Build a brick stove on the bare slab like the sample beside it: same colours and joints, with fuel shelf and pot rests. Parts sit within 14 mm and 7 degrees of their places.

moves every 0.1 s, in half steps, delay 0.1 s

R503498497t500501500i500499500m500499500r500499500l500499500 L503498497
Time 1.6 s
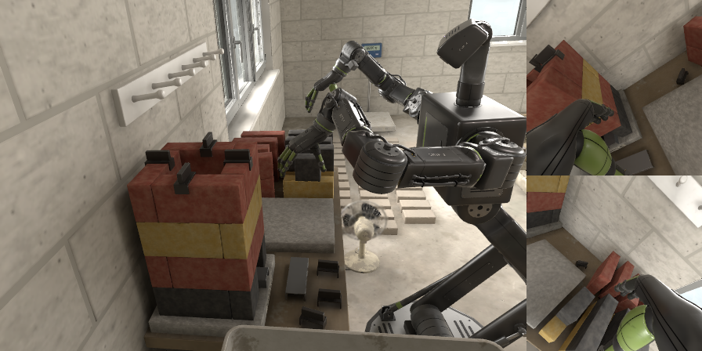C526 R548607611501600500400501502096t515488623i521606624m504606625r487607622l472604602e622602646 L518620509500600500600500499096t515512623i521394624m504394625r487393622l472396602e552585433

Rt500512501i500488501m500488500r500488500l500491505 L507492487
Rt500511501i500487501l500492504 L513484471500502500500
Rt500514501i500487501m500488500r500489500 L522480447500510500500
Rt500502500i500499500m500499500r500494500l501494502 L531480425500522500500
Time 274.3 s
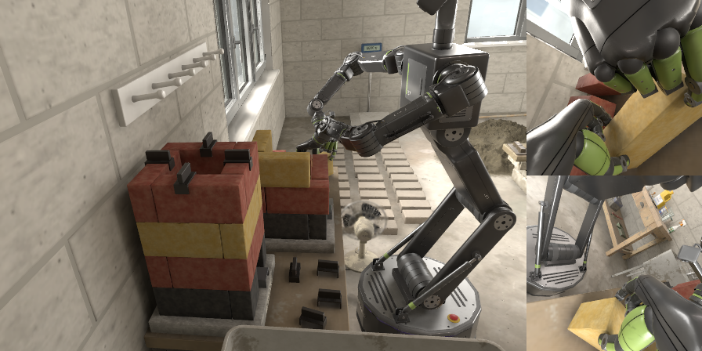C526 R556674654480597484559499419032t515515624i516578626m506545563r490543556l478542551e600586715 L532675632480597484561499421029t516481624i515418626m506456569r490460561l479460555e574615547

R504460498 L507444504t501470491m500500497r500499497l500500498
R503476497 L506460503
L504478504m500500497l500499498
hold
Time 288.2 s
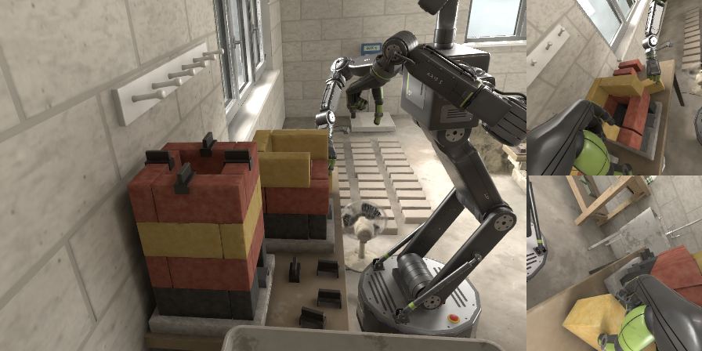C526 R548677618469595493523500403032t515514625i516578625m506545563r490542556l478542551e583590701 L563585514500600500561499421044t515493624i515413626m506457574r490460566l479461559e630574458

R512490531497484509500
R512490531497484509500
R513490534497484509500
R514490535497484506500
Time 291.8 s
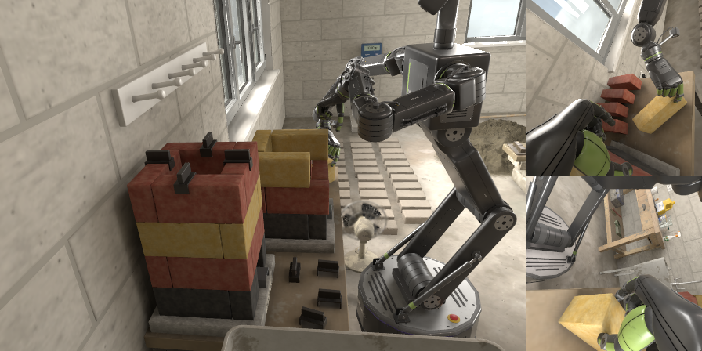C526 R555677643465589471563499422032t516515624i517578626m506545563r490542556l478542551e602593714 L551621599486598488562499421042t515492624i515414626m506457574r490460566l479461560e569587508

L467566571496498507500
L466570564496498507500
L462574558497500506500
L462580549497500506500
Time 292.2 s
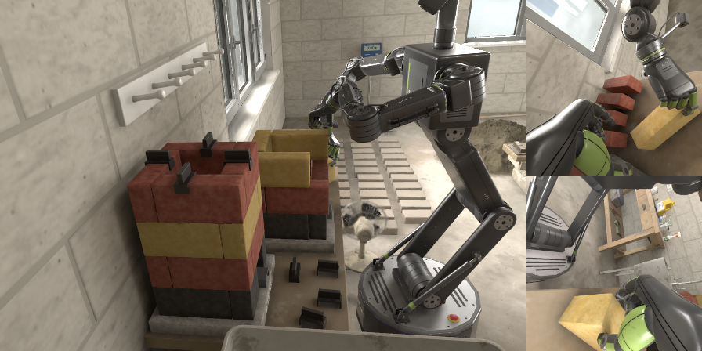C526 R555677643465589471563499422032t516515624i517578626m506545563r490542556l478542551e602593714 L543636615483597485562499422042t515492624i515414626m506457574r490460566l479461560e566594525

L466586542e507536551
L473588532500500503500e511538541
L480588522e515542531
L489572509e515536519
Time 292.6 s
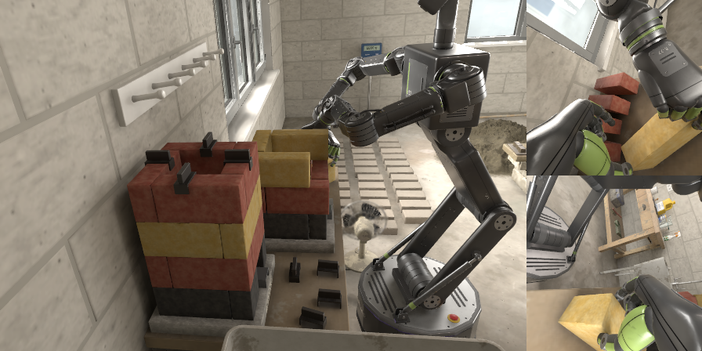C526 R555677643465589471563499422032t516515624i517578626m506545563r490542556l478542551e602593714 L536655625481597483563499422042t515492624i515414626m506457574r490460566l479461560e567602536

L497550500501500501500e512526508
L501524496
hold
hold
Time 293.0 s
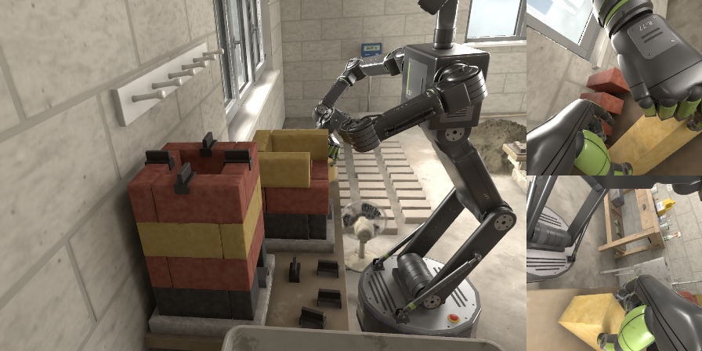C526 R555677643465589471563499422032t516515624i517578626m506545563r490542556l478542551e602593714 L535664626480597484562500422042t515492624i515414626m506457574r490460566l479461560e570608539

hold
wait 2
L501498493
hold
hold
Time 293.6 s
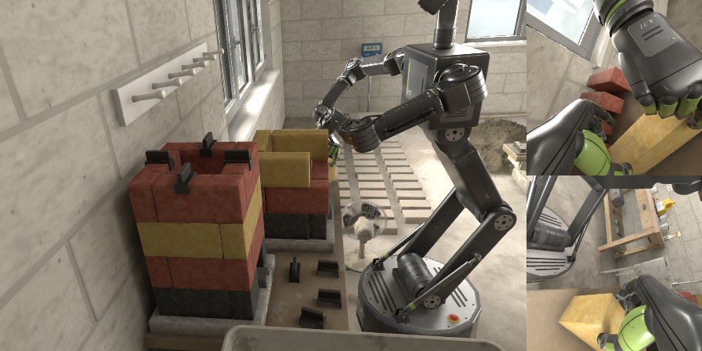C526 R555677643465589471563499422032t517515624i517578626m506545563r490542556l478542551e602593714 L535664625480597484562500422042t515492624i515414626m506457574r490460566l479461560e570608538

hold
L503512497500498500500
L506526497500494500500
L507538498
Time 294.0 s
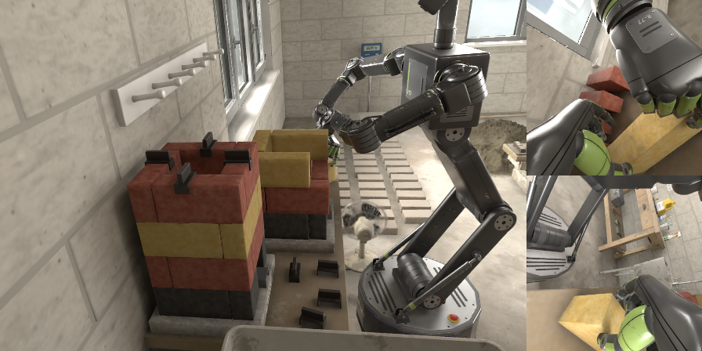C526 R555677643465589471563499422032t517515624i517578626m506545563r490542556l478542551e602593714 L535666625480597483563500423042t515492624i515414626m506457574r490460566l479461560e570608538

L507544498
L504540498499498501500
L503528500
L503514497501500501500
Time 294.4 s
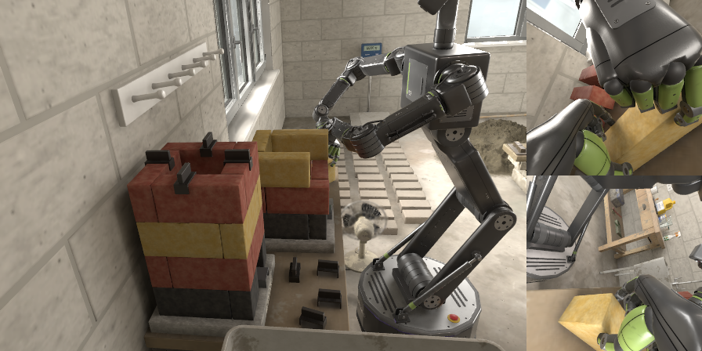C526 R555677643465589471563499422032t517515624i517578626m506545563r490542556l478542551e602593714 L536675625480596482565499424042t515492624i515414626m506457574r490460566l479461560e573614540

hold
hold
L501498499
Lt500495500i500504500
hold
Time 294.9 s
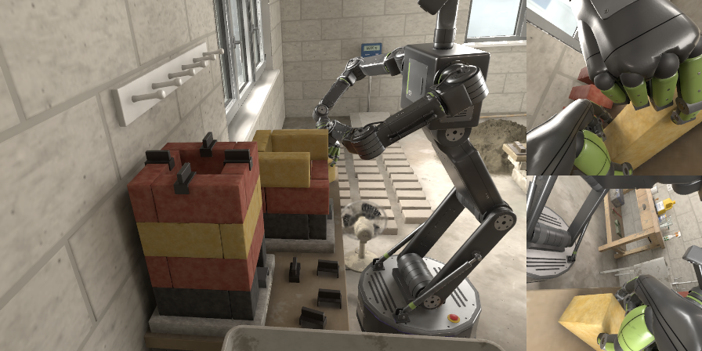C526 R555677643465589471563499422032t517515624i517578626m506545563r490542556l478542551e602593714 L536677625480597483565500424041t515492624i515415626m506457574r490460566l479461560e573615540

Lt500495500i500504500
Lt500496500i500499500
Lt500497500i500499500
Lt500497500
Lt500496500i500499500
hold
Lt500491499i500510499m500500499r500500499l500500499
Lt501480496i501522497m500500497r500500497l501500497
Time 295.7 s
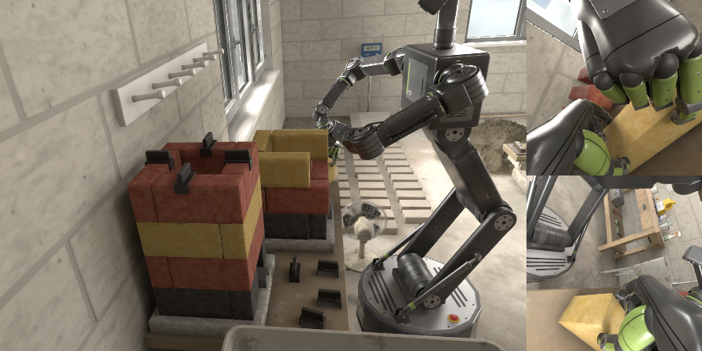C526 R555677643465589471563499422032t517515624i517578626m506545563r490542556l478542551e602593714 L536677625480597483565500424032t515484624i515417626m506457574r490460566l479461560e573615540

L501496499t502471493i503530494
R498486496 L501490499m500500497r500500497
R498478496 L501482499t502469492i503531493m500500497r500500497l501500497
R500468497 L503470500i503531493m500500497r500500497
R501462499 L504460501m500500497r500500497e487478502
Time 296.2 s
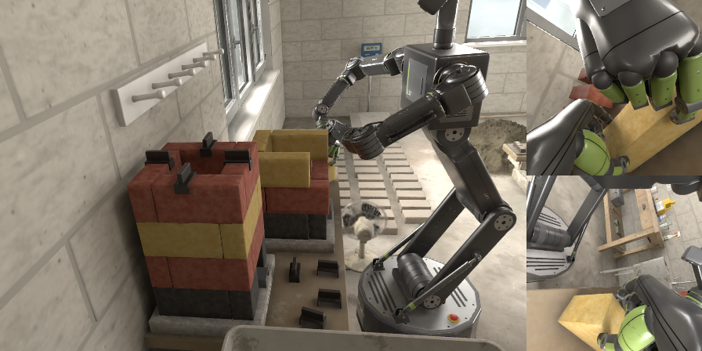C526 R555676643465589471563499422032t516515624i517578626m506545563r490542556l478542551e602592715 L535676625480596483565500424030t515482624i515419625m506457570r490460563l479461556e573614539

R503456500 L506448503m500500497r500500497l500500498
R501454499 L506440503
R503468497 L507456501m500500497r500499497l500500498
L504476501
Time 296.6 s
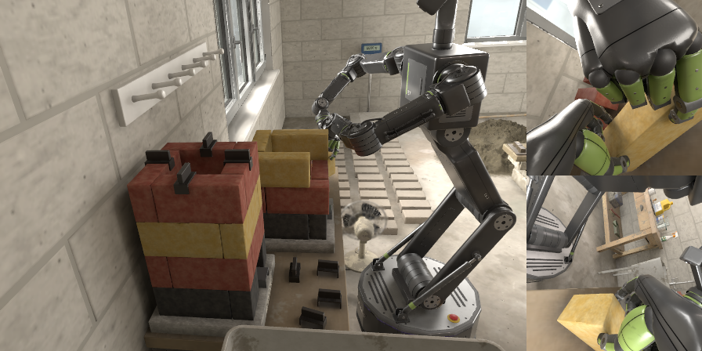C526 R555668643465589471563499422032t516515624i517578626m506545563r490542556l478542551e604589716 L535668625480596483565500424029t515482625i516419625m506456566r491460559l479461553e571610539

hold
Lm500499498r499499499l500499499
R501492499 L504484501
R501478499 L506470500
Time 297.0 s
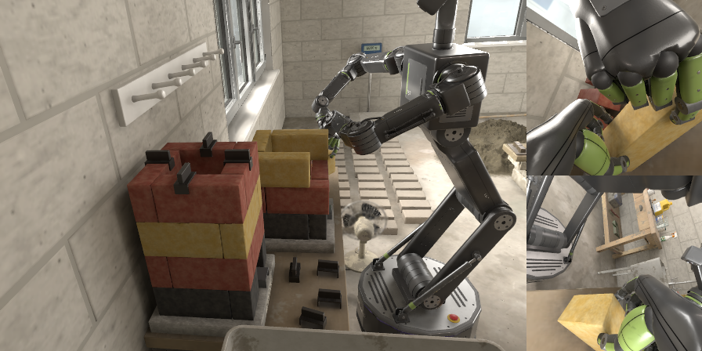C526 R555667643465589471562499422032t516515624i517578626m506545563r490542556l478542551e604589717 L535667625480597483565500424030t515482625i516419625m506456564r490459557l479460552e571610538

R501458499501500501500 L506450500m500499499r500499499l500499499
R501434499501498501500 L504426501500500500500
R500414500e509468508 L503406500501498499500
R500402503499496501500 L503392500503494500500e482450502
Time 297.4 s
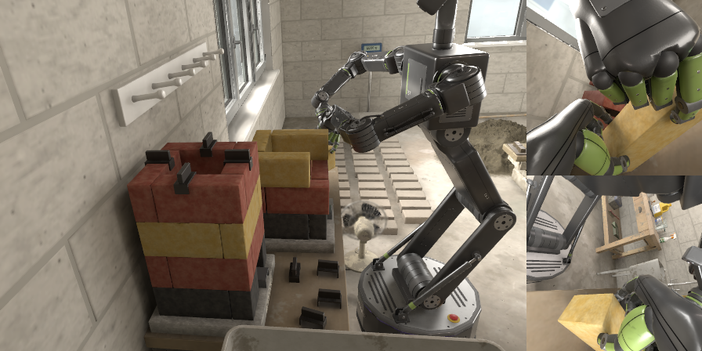C526 R555660643465589471563500423032t516515624i516578626m506545563r490542556l478542551e606586718 L536659625481597482565499424030t516482625i516419626m506455562r490458556l478459551e569607538

R500394503499492501500 L504388498503492500500e482446505
R499390504500490500500 L506386497503490497500e483446509
R497392506501488501500 L504388496504488496500e486450509
R496392504501486501500 L504386496503486497500e488446513
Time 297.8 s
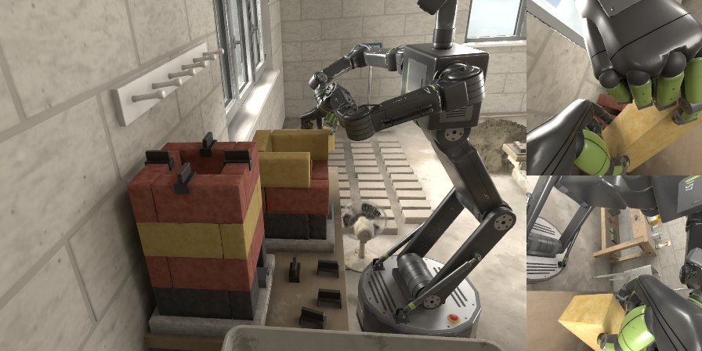C526 R554638644467589469567499426032t516515624i516578625m506545563r490542556l478542551e608579719 L536638624483597483570500428030t516482625i516419626m506455562r490458556l478459551e565596538

R496392504500486500500 L504386496503486497500e489442515
R497392506500488500500 L504388496503486497500e491430513
R497392506500488500500 L504388496504486498500e492410509
R497392503500486500500e488488495 L504386496504486498500e496392504
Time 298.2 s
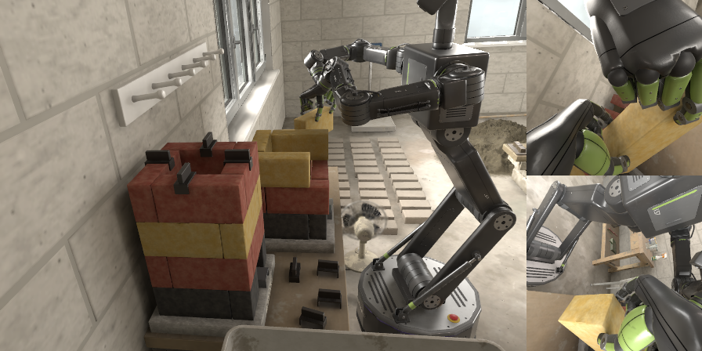C526 R552616645470589466575500434032t516515624i516578625m506545563r490542556l478542551e606574719 L536615624487598484577500436030t516482625i516419626m506455562r490458556l478459551e563584540

R497396503500486500500e470478483 L504390493504486496500e504388501
R497408497501488499500e468470481 L502400489504486498500e508412500
R498424487501490501500e470474480 L502416480504488498500e507446496
R497452465500490500500e464482477 L501444457504490498500e503478476
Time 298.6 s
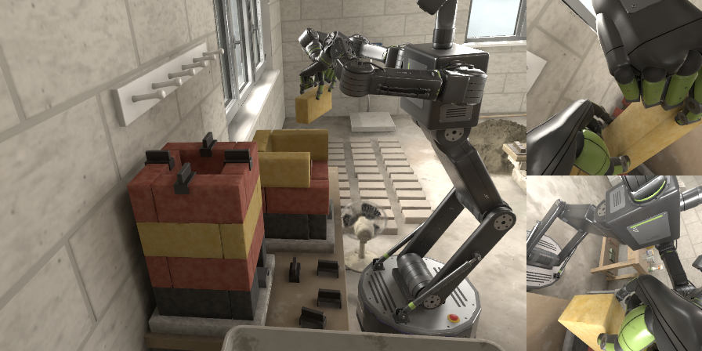C526 R551594646474589463581499441032t516515624i516578625m506545563r490542556l478542551e600568716 L537594623491599486583500444030t516482625i516419626m506455562r490458556l478459551e563563540

R495474441500490500500e456486470 L499468434503490500500e501494449
R493488420500490500500e446490461 L498484411504488498500e502506431
R492492405500488500500e440490453 L498488397504486498500e507508416
R492496403500486500500e439490446 L499490392504486498500e514506409
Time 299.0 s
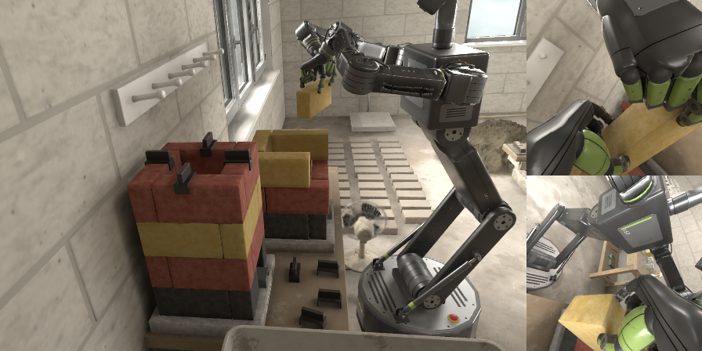C526 R549588635477589461585499448032t516514624i516578625m506545563r490542556l478542551e591565709 L537588611493599488587500450030t516482625i516419626m506455562r490458556l478459551e564561530

R494494404499486501500e440492439 L499488392504486498500e518510410
R495494405499486501500e441492434 L499488395504484498500e524514413
R494496407499486501500e444492426 L499490395504484498500e529514413
R491496404500486500500e446492420 L499490392504486498500e538514412
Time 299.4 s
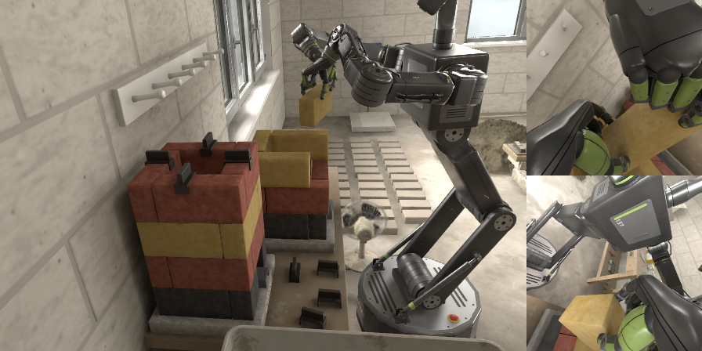C526 R546588613481589459590500457032t516514624i515578625m506545563r490542556l478542551e577563695 L536588588496599491592500460031t516483625i516419626m506455562r490458556l478459551e568563510

R492496403500488500500e450494413 L499492392504486498500e541516415
R492494403499488501500e456494410 L497490391504484498500e547516418
R492496403497486500500e461496404 L499490392504484498500e551516422
R491496404499486499500t500531493r500501500e467496398 L499488392503486500500t503469491r500499500l500499500e558514426
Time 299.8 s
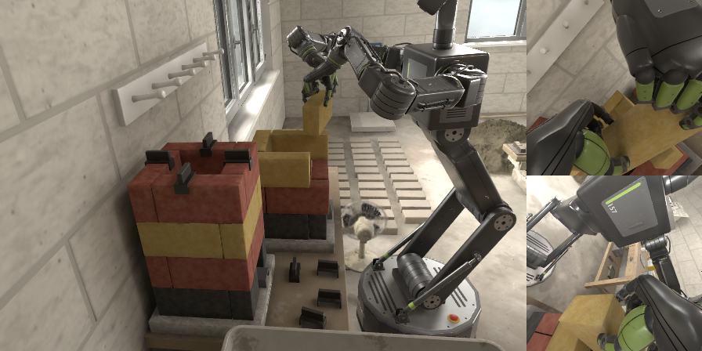C526 R543588592485589457594500466032t516514624i515578625m506545563r490542556l478542551e566561677 L536588566498600494595500470031t515483625i517419626m506455562r490458556l478459551e577567491

R492496405500486500500e475496392 L499490395503486500500e561512428
R492496408499486501500e482496390 L499490398503484500500e563514438
R494498415499486501500e490500393 L499492404503486500500e560516447
R495508435499490501500e495506414 L499502425503490500500e551522463
